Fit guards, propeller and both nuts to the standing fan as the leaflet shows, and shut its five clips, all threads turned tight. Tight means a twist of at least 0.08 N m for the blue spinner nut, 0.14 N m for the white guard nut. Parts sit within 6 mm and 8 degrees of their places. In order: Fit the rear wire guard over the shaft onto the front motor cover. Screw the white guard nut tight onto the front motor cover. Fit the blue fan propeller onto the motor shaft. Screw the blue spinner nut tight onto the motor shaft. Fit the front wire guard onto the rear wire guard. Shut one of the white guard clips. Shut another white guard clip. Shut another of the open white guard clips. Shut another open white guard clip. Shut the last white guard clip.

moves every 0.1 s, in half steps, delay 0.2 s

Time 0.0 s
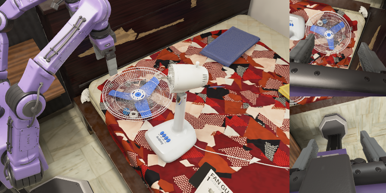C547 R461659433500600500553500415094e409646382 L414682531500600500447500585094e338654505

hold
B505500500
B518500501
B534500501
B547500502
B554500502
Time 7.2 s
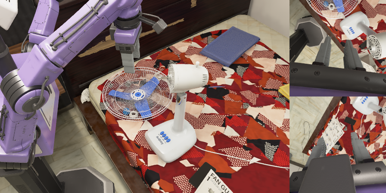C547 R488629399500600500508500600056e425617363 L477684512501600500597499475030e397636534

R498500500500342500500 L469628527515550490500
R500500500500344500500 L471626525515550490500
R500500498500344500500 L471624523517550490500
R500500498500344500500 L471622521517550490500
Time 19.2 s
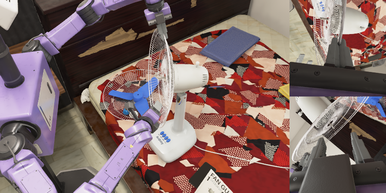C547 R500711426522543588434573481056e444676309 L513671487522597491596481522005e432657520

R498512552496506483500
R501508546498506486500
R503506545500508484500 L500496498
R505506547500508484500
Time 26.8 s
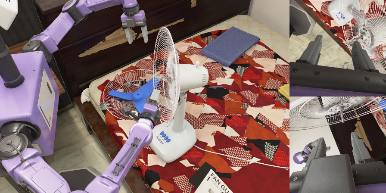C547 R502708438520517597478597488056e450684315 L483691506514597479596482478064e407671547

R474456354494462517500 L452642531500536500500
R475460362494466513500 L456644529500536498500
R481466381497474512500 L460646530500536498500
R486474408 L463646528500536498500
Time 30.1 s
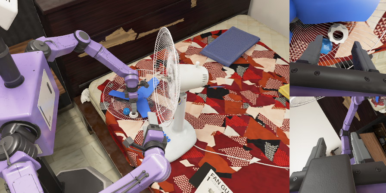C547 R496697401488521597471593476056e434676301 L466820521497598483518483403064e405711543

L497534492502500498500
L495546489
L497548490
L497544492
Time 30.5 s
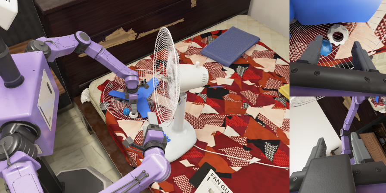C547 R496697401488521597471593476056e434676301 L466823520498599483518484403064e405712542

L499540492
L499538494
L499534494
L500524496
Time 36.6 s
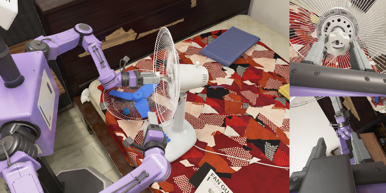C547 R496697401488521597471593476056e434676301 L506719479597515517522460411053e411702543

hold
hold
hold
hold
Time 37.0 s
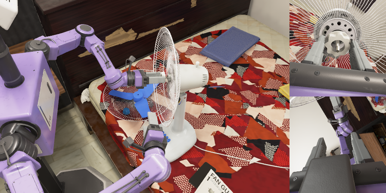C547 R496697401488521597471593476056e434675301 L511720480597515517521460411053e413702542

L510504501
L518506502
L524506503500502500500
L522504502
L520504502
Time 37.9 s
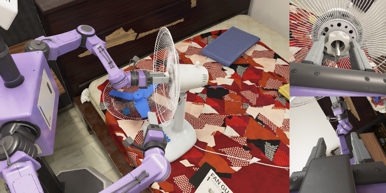C547 R496697401488521597471593476056e434675301 L515721481598515516521460411053e414702541

hold
hold
hold
hold
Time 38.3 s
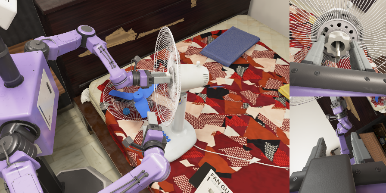C547 R496697402488521597471593476056e434675301 L516721481598515516521460411054e415702540

L504500500543506507500
L504500500587514514500
L504500500625520520500e514464502
L502500500642522522500
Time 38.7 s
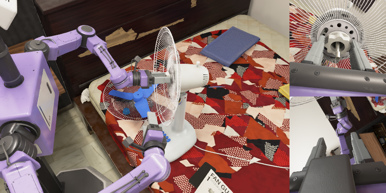C547 R496697401488521597471593476056e434675301 L517721481598515516520463409054e415702540

L502500500648524523500
L502500500650524523497
L502500500650524523500
L502500500650524523500e515452496
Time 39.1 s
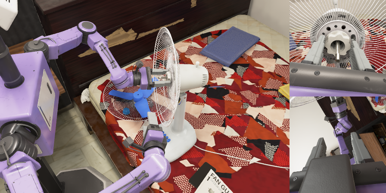C547 R496697401488521597471593476056e434676301 L517721481598515516513521403053e418696540

L502500500650524523500
L502500500650524523500
L502500500648524523500
L502500500648524523500e515442488
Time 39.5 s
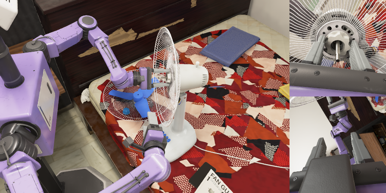C547 R496697401488521597471593476056e434676301 L517721481598515516495585447053e420688540

L502500500648524523500
L502500500651524521500
L502500500651524521500
L502500500651524521500e520426468
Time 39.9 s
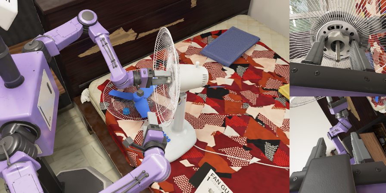C547 R496697401488521597471593476056e434676301 L517722481598516515480592533053e423679538

L502500500650524523500
L502500500650524523500e519422456
L502500500650524523500
L502500500650524523500
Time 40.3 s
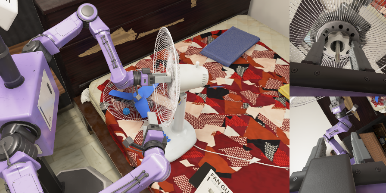C547 R496697401488521597471593476056e434676301 L517722481598515515479547586053e426668533

L502500500650524523500e519414424
L502500500650524523500
L500500500648524523500
L500500500648524523500e513424389
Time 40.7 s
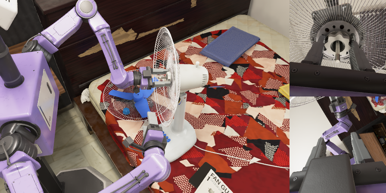C547 R496697402488521597471593476056e434676301 L517722481598516516490469595053e430655523

L500500500650524523500
L500500500650524523500e504442372
L500500500650524523500
L500500500650524523500
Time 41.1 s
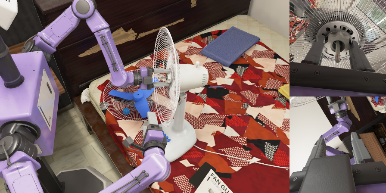C547 R496697401488521597471593476056e434676301 L517722481598516516509407536053e432644507

L500500500650524523500
L500500500642522522500
L500500500605516516500
L500500500561510509500
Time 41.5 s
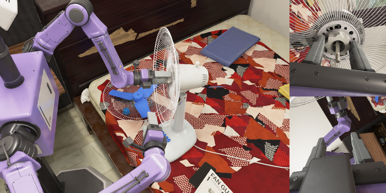C547 R496697401488521597471593476056e434676301 L517722481597516516521412458053e432637485

hold
hold
hold
hold
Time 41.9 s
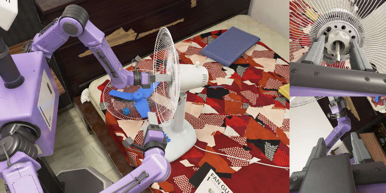C547 R496697401488521597471593476056e434676301 L517722481597516516522441422053e430636470

L500500500500500498513
hold
hold
hold
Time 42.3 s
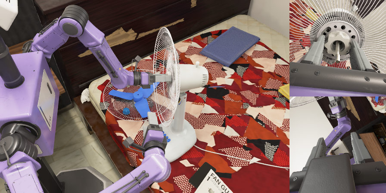C547 R496697401488521597471593476056e434676301 L517721481597515516522442422066e430636470

L500500500494500499500
L500500500458494493500e507496547
L500500500415488488500
L500500502379482482500e512504626
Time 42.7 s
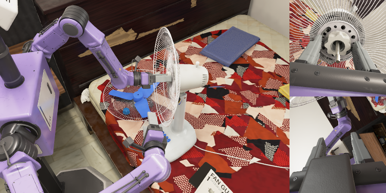C547 R496697401488521597471593476056e434676301 L518722481598515516522442422066e430637470

L500500502364480479500
L500500502358478478500e506526644
L500498500356478478500
L500498500354478477500e498550641
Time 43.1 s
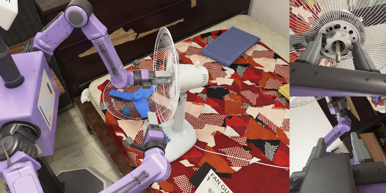C547 R496697401488521597471593476056e434676301 L517722481598515516520406471066e432637485

L500498502354478477500
L500498502354478477500e490570626
L500498502354478477500
L500498502354476477500e482582605
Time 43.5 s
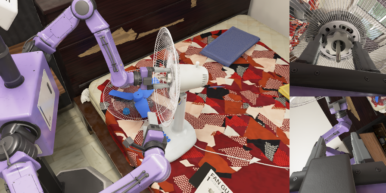C547 R496697401488521597471593476056e434676301 L517722481597516516509408539066e432643506

L500498502356476476500
L500498502356476476500
L500498502356478476500e476586572
L500498502354478475500
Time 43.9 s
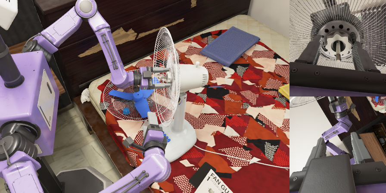C547 R496697401488521597471593476056e434676301 L517722481597516516489471595066e430655523

L500500502354478477500
L500498502354478477500
L500500502354478477500e478578536
L500500500354478475500
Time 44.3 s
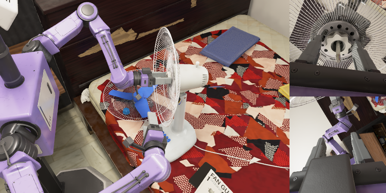C547 R496697401488521597471593476056e434676301 L517722481598516516479547586066e426668532

L500500502354478475500
L500498502356478476500
L500498502356478478500
L498500500354478477500e480560514
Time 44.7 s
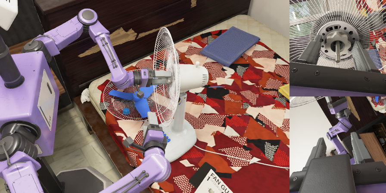C547 R496697401488521597471593476056e434676301 L517722481598515515481595525066e423679537

L498500500354478477500
L498500500354476477500
L500500500354476477500
L500500500354476477500e483552504
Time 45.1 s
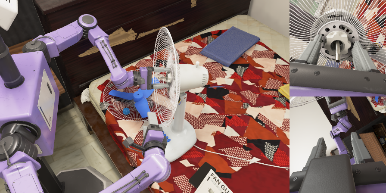C547 R496697401488521597471593476056e434676301 L517721481598515515494586450066e420687540

L500500502354476475500
L500500502354476475500
L500500502354478475500
L500500500354478477500
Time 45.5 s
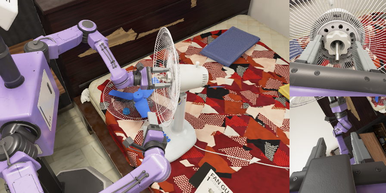C547 R496697401488521597471593476056e434676301 L517721481598515516512526404066e418695540

L500500500354478477500e480552496
L498500500354476477500
L498500500354476477500
L498500500354476477500
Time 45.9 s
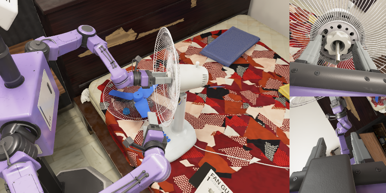C547 R496697401488521597471593476056e434676301 L517721481598515516521459411066e415702540

L500500500354478477500
L500500500354478477500
L500500500362478478500
L500500500397482482500e485540488
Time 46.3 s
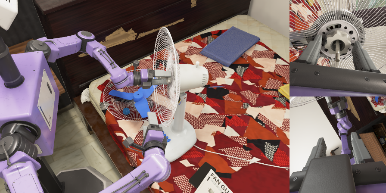C547 R496697401488521597471593476056e434676301 L517722481598516516519404478066e413709539

L500500500439490489500
hold
hold
hold
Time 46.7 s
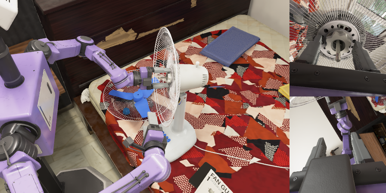C547 R496697401488521597471593476056e434676301 L517722481598515516510405529066e410715537

hold
L498500500500500500497
hold
L500500500500500500497
hold
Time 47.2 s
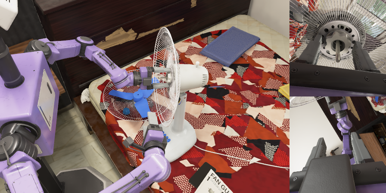C547 R496697401488521597471593476056e434676301 L517722481598515515509406533064e410716537

L500500500500500500497
hold
L500500500500500500497
hold
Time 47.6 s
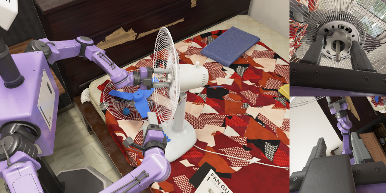C547 R496697401488521597471593476056e434676301 L517722481598515516509406533058e410716537

L500500502500500500497
hold
L500500500500500500497
hold
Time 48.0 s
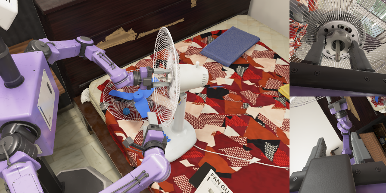C547 R496697401488521597471593476056e434676301 L517722481598515515509406533053e410716537

L500500500508500503497
L500500500545506507500
L500500500589514514500
L500500500625520520500
L500500500642522522500e517454512
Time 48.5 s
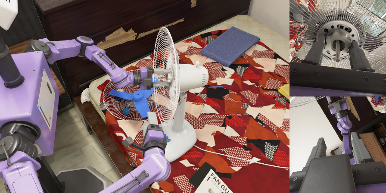C547 R496697401488521597471593476056e434676301 L517722481598515516510405528053e410715537

L500500500648522523500
L500500500650522523500
L500498500652524523500
L500498500652524523500
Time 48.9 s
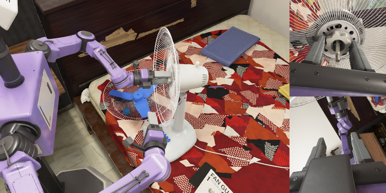C547 R496697402488521597471593476056e434676301 L517722481598515516520411460053e413709539

L500498500652524523500e515454506
L500498500652524523500
L500498500652524523500
L500498500652524523500
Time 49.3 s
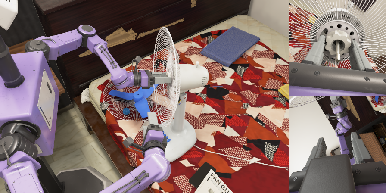C547 R496697402488521597471593476056e434676301 L517722481598515516520470407053e416701540

L500498500652524523500e517454496
L500498500652524523500
L500498500652524523500
L500498500652524523500
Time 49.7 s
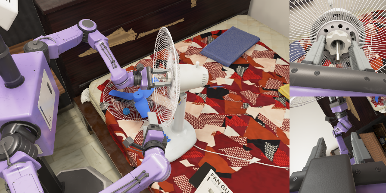C547 R496697402488521597471593476056e434676301 L517722481598515516509540409053e418693540

L500498500652524523500e517444492
L500498500652526523500
L500498498652526523500
L500500498654526523500e518440480
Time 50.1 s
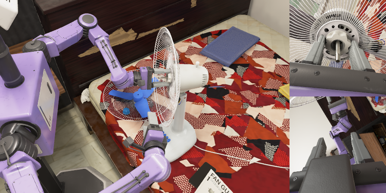C547 R496697401488521597471593476056e434676301 L517722481598515516489596475053e421685539

L500500498654524523500
L500500500652524523500
L498500500652524523500e520428464
L498500500652526523500
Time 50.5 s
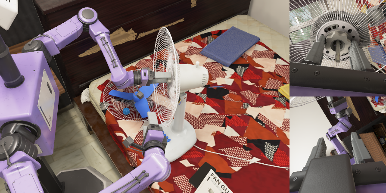C547 R496697402488521597471593476056e434676301 L517722481598516515478582554053e424676536

L498500500652526523500
L498500500652526523500e521416438
L498500500652526523500
L498500500652524523500e520416416
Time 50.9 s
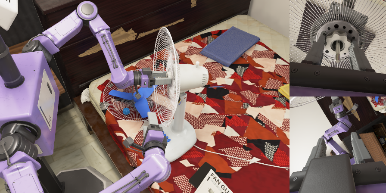C547 R496698401488521597471593476056e434676301 L518722481598516516481525595053e427664530

L498500500652524523500
L498500500650524523500e514422393
L498500500642524522500
L498500500630520521500e506442394
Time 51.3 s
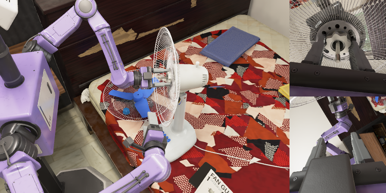C547 R496697401488521597471593476056e434676301 L518722481598516516495446584053e431651518

L498500502615518517500
L498500502601516515500
L498500502587514514500
L498498502575512512500e498480429
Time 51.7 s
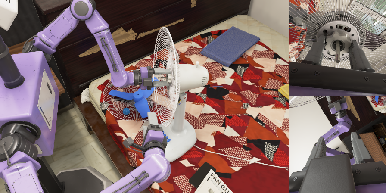C547 R496697401488521597471593476056e434676301 L518722481598515516513402518053e432641502

L498498500551508508500
hold
L500500498514502502500
hold
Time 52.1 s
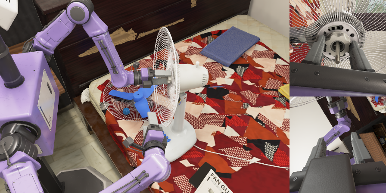C547 R496697402488521597471593476056e434676301 L518722482597516516519405476053e432637490

L500500496504502500497
hold
L500500498502500500497
hold
hold
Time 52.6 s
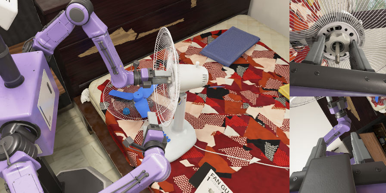C547 R496697402488521597471593476056e434676301 L517721482597515516520406471053e432637489

hold
L500500498502502500534
hold
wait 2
L496500500
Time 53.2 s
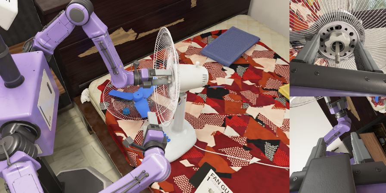C547 R496697401488521597471593476056e434676301 L518721481598515516519406471087e432637489

L486498498
L474496495
L464494494
L460492494492498499500
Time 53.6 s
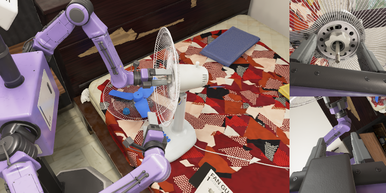C547 R496697401488521597471593476056e434676301 L517722481598515516519406470087e432637488

L468496494458492493500e494498540
L480498498417486487500e497514584
L492500501383482483500e501534617
L498500502366480479500e498548629
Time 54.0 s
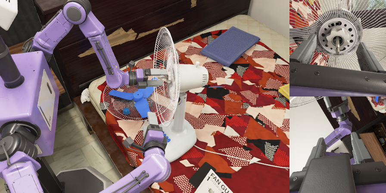C547 R496697401488521597471593476056e434676301 L512721480598516516519406472087e430635488

L500498502360478478500
L500498502358478478500e490568622
L500498502358478478500
L500498502358478478500e484582607
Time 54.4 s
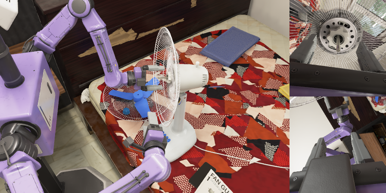C547 R496697402488521597471593476056e434676301 L511721480597516516509408539087e430641506

L500500502358478478500
L500500502358478476500
L500498502358478476500e478588574
L496498502366478479500
